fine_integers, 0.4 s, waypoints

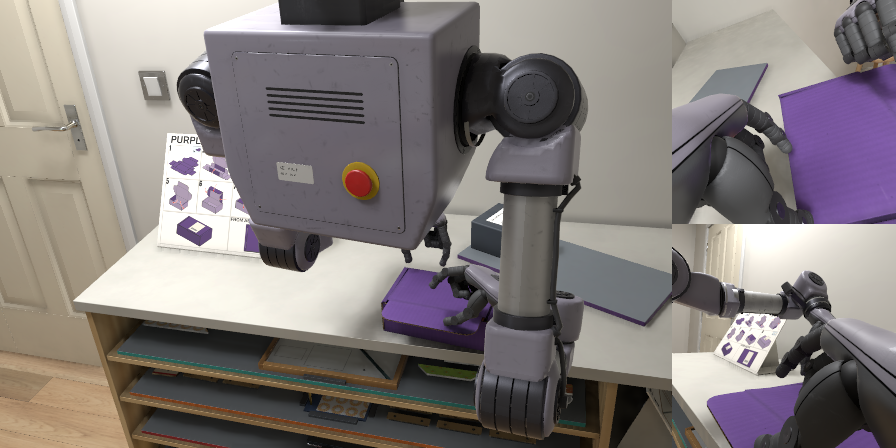R 258 -33 115, -4 78 -63, 64 50 58, 38, tips 15 10 124, 24 82 125, 5 44 74, -11 40 66, -27 38 60. L 413 57 103, -30 -5 -95, -22 97 2, 37, tips 15 -11 124, 24 -83 126, 5 -44 74, -11 -40 66, -27 -38 60. Base. Camera -710 -360 829, 77 43 -47, 44 -89 -9
25787,-3344,11470,-8601,-24247,-11314,3758,1502,1022,12433,2367,8197,12534,500,4363,7395,-1129,3994,6600,-2706,3770,5959,41328,5690,10277,3228,-28128,227,3733,1494,-1083,12441,2374,-8275,12560,500,-4357,7400,-1130,-4009,6614,-2709,-3787,5976,0,0,0

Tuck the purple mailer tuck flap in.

25755,-3357,11450,-8602,-24251,-11306,3990,1426,790,12429,2339,8147,12534,500,4363,7424,-1133,3993,6610,-2710,3769,5967,41841,4888,9485,2667,-28821,-124,3734,1556,-1034,12443,2378,-8231,12574,500,-4358,7410,-1137,-4039,6618,-2713,-3786,5985,-17,-2,-1
